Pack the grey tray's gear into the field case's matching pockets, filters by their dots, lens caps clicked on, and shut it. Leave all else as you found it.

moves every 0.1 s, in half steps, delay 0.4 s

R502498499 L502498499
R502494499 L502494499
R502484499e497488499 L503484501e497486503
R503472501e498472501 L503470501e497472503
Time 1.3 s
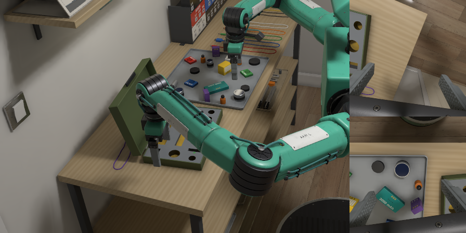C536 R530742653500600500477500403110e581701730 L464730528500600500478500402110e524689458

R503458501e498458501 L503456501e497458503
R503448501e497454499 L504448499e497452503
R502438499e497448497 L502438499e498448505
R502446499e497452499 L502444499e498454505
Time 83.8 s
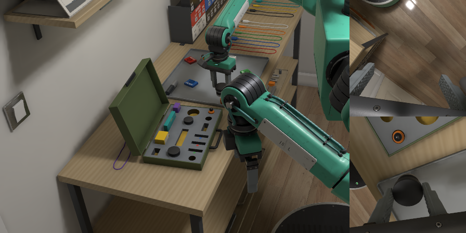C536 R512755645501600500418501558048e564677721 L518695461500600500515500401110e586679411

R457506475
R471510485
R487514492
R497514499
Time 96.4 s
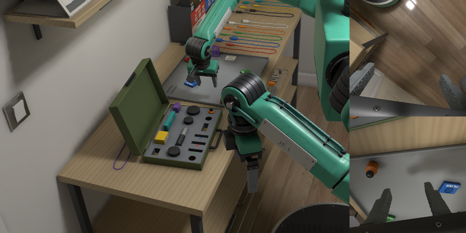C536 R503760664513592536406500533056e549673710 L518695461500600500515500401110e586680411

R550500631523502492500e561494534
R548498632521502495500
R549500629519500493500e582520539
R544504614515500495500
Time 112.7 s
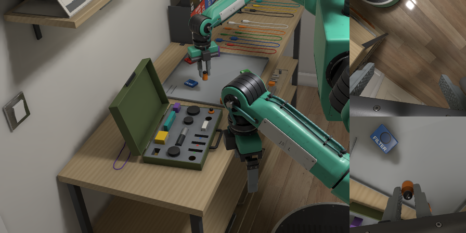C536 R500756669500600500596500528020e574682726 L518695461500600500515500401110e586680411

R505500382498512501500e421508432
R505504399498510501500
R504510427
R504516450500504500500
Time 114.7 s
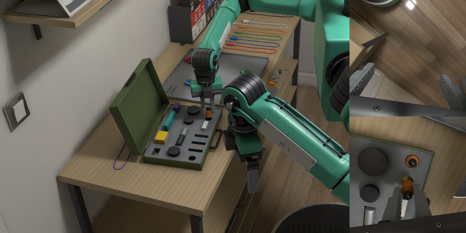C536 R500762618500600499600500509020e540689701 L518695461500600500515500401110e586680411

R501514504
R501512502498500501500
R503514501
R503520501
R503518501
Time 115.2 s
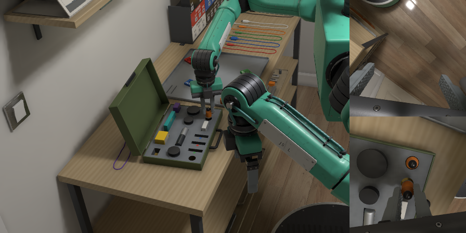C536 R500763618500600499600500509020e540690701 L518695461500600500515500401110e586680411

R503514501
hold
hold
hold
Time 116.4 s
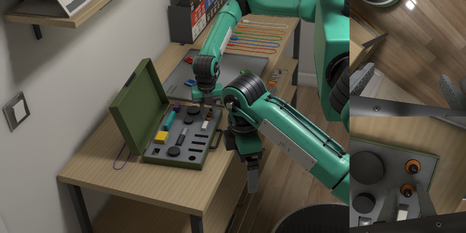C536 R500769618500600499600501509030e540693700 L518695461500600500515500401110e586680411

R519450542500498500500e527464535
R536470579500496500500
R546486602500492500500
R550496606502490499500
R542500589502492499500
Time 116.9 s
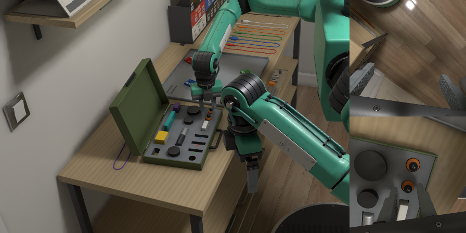C536 R500764619500600499600501509034e541690701 L518695461500600500515500401110e586680411

R533502569502494499500
R525502553
R519504542500498500500
R514506527e524494513
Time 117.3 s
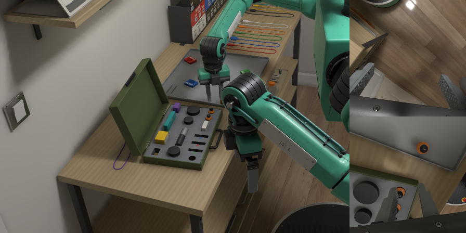C536 R509760637499600499599501514034e556686716 L519695461500600500515500401110e586680411

R508508516
R503508508
R503510501
hold
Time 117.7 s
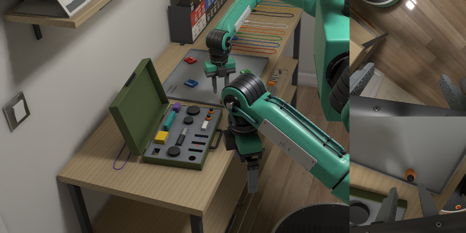C536 R514760649500600500599500517034e568685723 L518695461500600500515500401110e586680411

hold
hold
hold
hold
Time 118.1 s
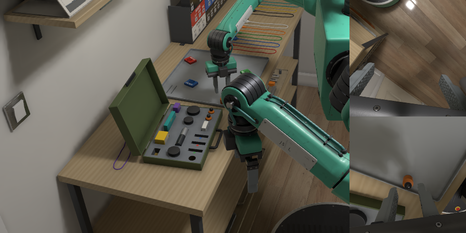C536 R515763651500600500599500517034e570685724 L518695461500600500515500401110e586679411

hold
R500500500
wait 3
R504514499
R505528496499498498500
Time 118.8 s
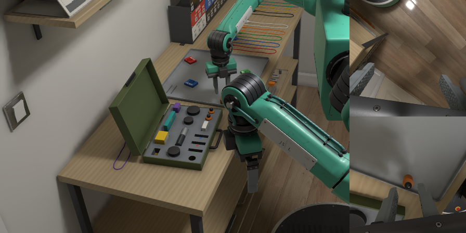C536 R515763651500600500599500517034e569685723 L518695461500600500515500401110e586679411

R504534499
R503530501
R503524501
R503518501
hold
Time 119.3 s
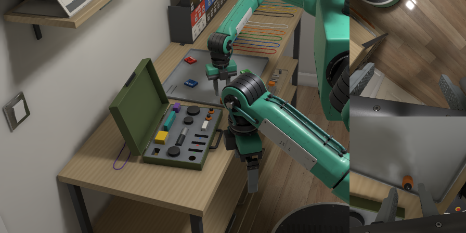C536 R515766650500600500598500517034e569687723 L519695461500600500515500401110e586679411

R502502499
R502500499
R503500501500500500466
hold
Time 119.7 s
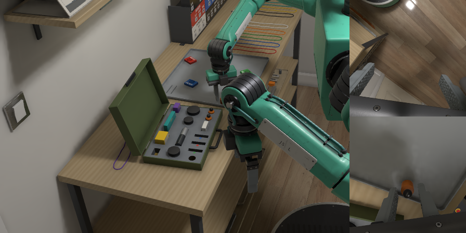C536 R515771650501600500598499518034e568689722 L518695461500600500515500401110e586679411

R503498501
hold
hold
hold
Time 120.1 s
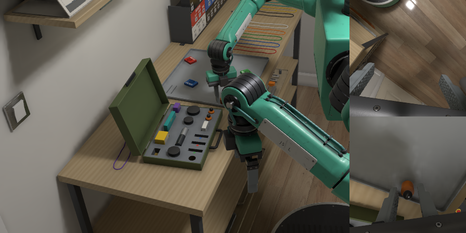C536 R515772650501600500598500518021e568690722 L518695461500600500515500401110e586679411

R499470498
R496440489
R485424457501498502500e462468482
R475430422500494500500
R463448394500490500500
R459468383500488500500
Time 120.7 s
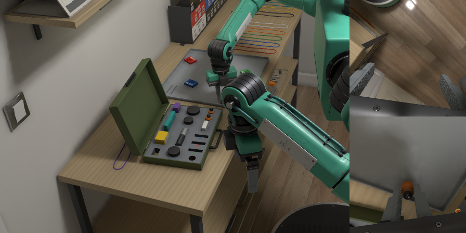C536 R515770650501600500598499518020e568689722 L518695461500600500515500401110e586680411

R458484379500488500500e396498407
R460492380500488500500
R460496380500486500500
R460498378499484503500
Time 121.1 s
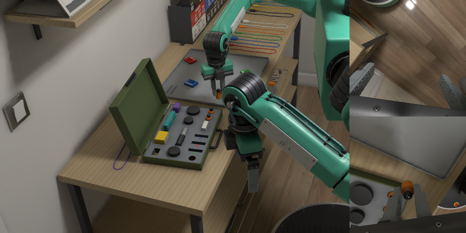C536 R510756636500600500598500521020e556684715 L519695461500600500515500401110e586680411

R458498379499484503500
R458498379498486501500
R458498379498486501500e448504381
R461500382499488503500e457502382
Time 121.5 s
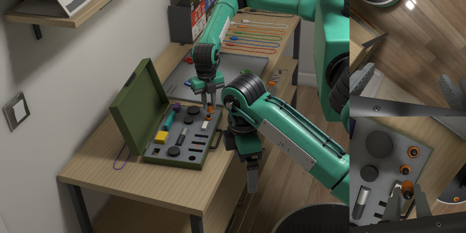C536 R500754611501600500595499530020e535685695 L518695461500600500515500401110e586680411

R467504399499490503500e468504397
R472512421
R478516444499496503500
R487524464
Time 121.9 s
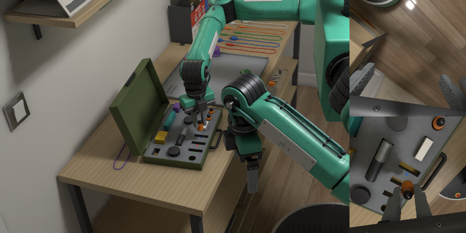C536 R491754585502600500591499541020e521686672 L518695461500600500515500401110e586680411

R494524483
R498520494
R502514499
R503510501
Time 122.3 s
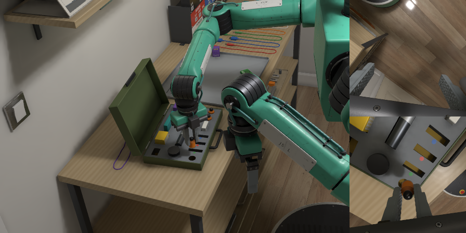C536 R484756567501600500589499545020e516688653 L518695461500600500515500401110e586680411

hold
hold
hold
hold
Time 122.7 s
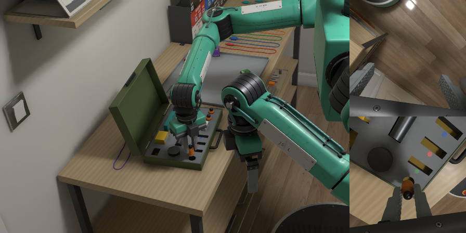C536 R483761564500600500589500546020e516691650 L518695461500600500515500401110e586680411

hold
R503498503
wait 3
R503504501499498498500
R504512501
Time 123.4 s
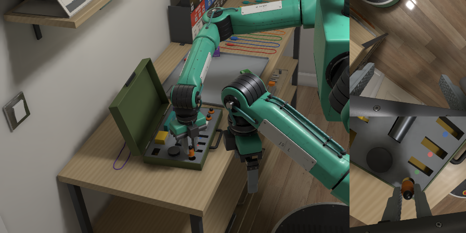C536 R483762564500600500589500546020e516691650 L518695461500600500515500401110e586680411

R504514501
R503512501
R501514502
R503518501
R503518501
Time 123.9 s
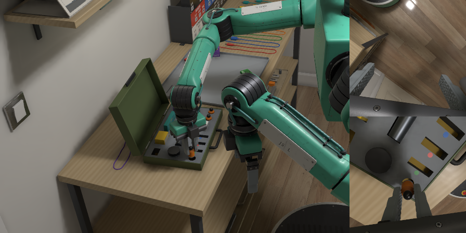C536 R483763564501600500589499546020e516692650 L518695461500600500515500401110e586680411

R503514501
hold
hold
hold
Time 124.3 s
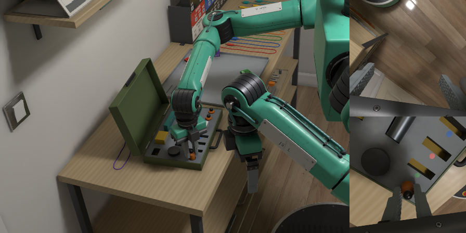C536 R483767564501600500589499546020e516694650 L518695461500600500515500401110e586680411

R501498502500500500510
hold
R503498501
hold
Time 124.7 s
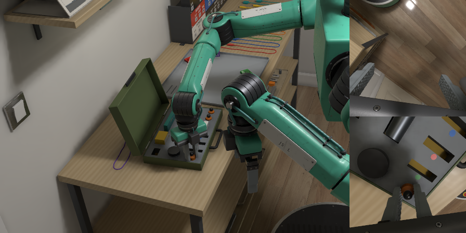C536 R483769564501600500589499546020e516695649 L518695461500600500515500401110e586680411

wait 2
R503468501
R506442511500502500530
R522450550496510499500
R541480594492520496500
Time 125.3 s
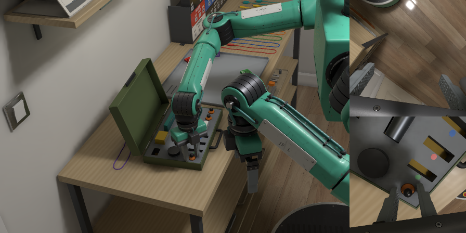C536 R483769564501600500589499546030e516695649 L518695461500600500515500401110e586680411

R552496619490528495500
R555500621487532494500
R553500617485536495500
R552500613483538495500
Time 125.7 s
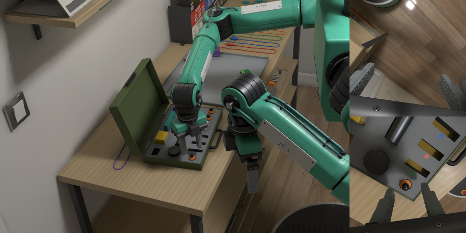C536 R485761567501600499590500544056e517691655 L518695461500600500515500401110e586680411

R552500611483540495500e590508630
R552500611482542498500e603502625
R550498612483544500500e612498615
R549500610481544500500
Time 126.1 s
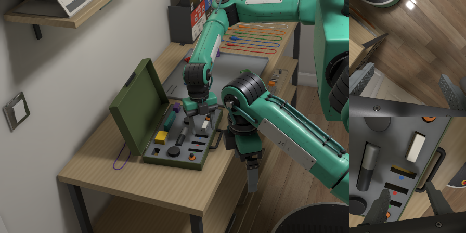C536 R496761592503599489597500523060e528693683 L518695461500600500515500401110e586680411

R548500608482544502500
R548498606482544502500
R548498606482544504500
R548500608483546506500
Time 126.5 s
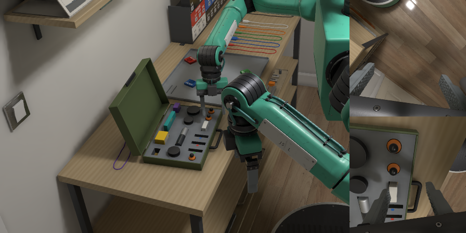C536 R506760615498597476600500493060e550693709 L518695461500600500515500401110e586680411

R548500608484546510500
R548500608484546510500
R549500610485544512500
R550498612485542512500
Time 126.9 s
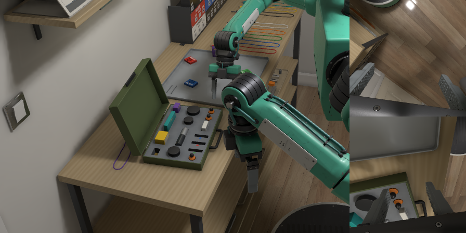C536 R516761637486593466592500461060e580692727 L518695461500600500515500401110e586680411

R550498614488540513500
R550500614489540512500e628450483
R551502616491538512500e616454474
R548500614493534511500
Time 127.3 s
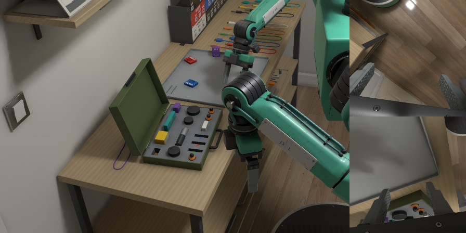C536 R527761660468587463575500433060e615684734 L519695461500600500515500401110e586680411

R545508599497526510500
R533514577498518507500
R523522553498512505500
R515528537
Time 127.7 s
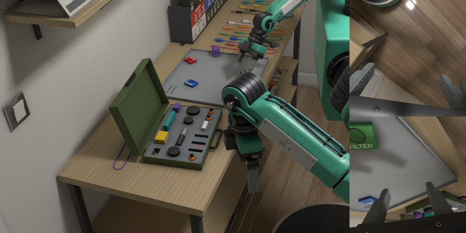C536 R537761683450580468553500415060e642673730 L519695461500600500515500401110e586680411

R511526519
R506518506500502500500
R502512499
R502508499
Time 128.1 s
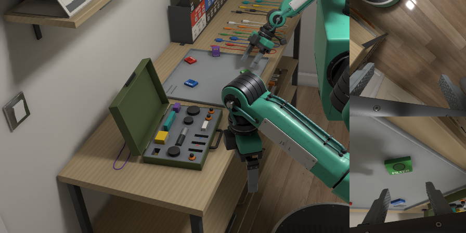C536 R545763700441577475540500408060e652668726 L518695461500600500515500401110e586680411

R502504499
hold
hold
hold
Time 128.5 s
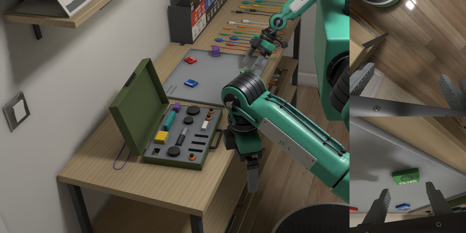C536 R546768703441577475538500408060e651669726 L518695461500600500515500401110e586680411

hold
hold
R501500497
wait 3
R503512501500498500500
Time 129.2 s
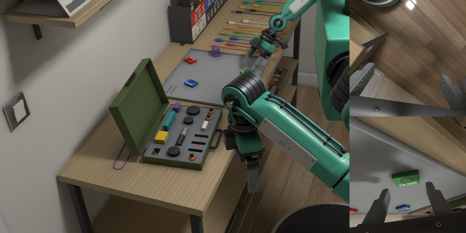C536 R546769703441577475538500408060e651669727 L518695461500600500515500401110e586680411

R503524503
R503528503502498499500
R503522501
hold
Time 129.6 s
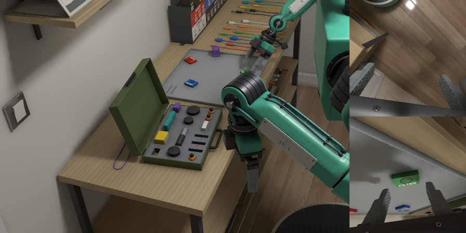C536 R546769703441577475538500408060e650669727 L518695461500600500515500401110e586680411

R502502499
hold
R502500499500500500460
R502500499500500500460
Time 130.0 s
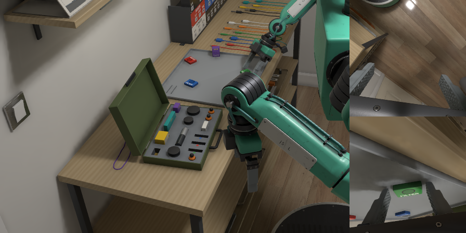C536 R546775703441577475540500408060e647670728 L518695461500600500515500401110e586680411

R502498499500500500460
R503498501500500500490
R501498502501500502490
R500498500501500502490
R502498499
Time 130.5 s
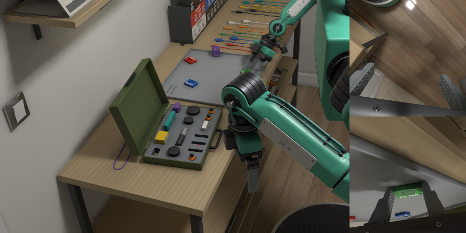C536 R546775703441577475540500408047e647670728 L519695461500600500515500401110e586680411

hold
hold
hold
hold
